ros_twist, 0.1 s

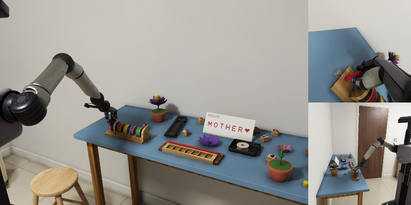R 617 -162 65, 1 0 -100, 98 -19 1, 8, tips 13 28 104, 20 50 105, 5 48 105, -8 36 47. Base. Camera -695 -956 740, 87 35 -35, 36 -93 -5

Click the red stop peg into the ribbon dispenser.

twist: {linear: {x: -0.006, y: 0.008, z: -0.010}, angular: {x: 0.00, y: 0.00, z: 0.00}}
gripper: {position: 0.000}
thumb: {thumb_x: 0.000, thumb_y: 0.000, thumb_z: 0.000}
index: {index_x: 0.000, index_y: 0.000, index_z: 0.000}
middle: {middle_x: 0.000, middle_y: 0.000, middle_z: 0.000}
ring: {ring_x: 0.000, ring_y: 0.000, ring_z: 0.000}
cmd_vel: {linear: {x: 0.000, y: 0.000}, angular: {z: 0.00}}
